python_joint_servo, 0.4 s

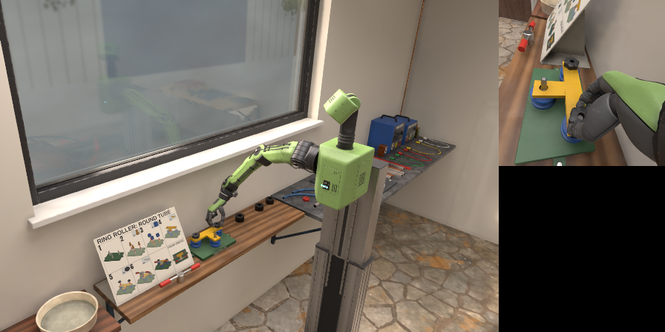R joints -51 62 51 35 95, 131 -634 91, 8 27 -96, 88 -47 -6, 31, tips 22 25 124, 23 71 125, 5 72 124, -10 43 55. Torso joints 925. Base. Camera 1440 674 1243, -70 -59 -40, -66 75 5
arm.servo_j([-0.895, 1.085, 0.882, 0.610, 1.655])
arm.gripper.move(0.031)
arm.move_thumb(0.022, 0.025, 0.124)
arm.move_index(0.023, 0.071, 0.125)
arm.move_middle(0.005, 0.072, 0.124)
arm.move_ring(-0.010, 0.043, 0.055)
torso.move(0.925)
base.move(0.000, 0.000, 0.000)

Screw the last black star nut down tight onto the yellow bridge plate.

arm.servo_j([-0.899, 1.087, 0.885, 0.600, 1.665])
arm.gripper.move(0.041)
arm.move_thumb(0.023, 0.019, 0.124)
arm.move_index(0.023, 0.076, 0.125)
arm.move_middle(0.005, 0.078, 0.125)
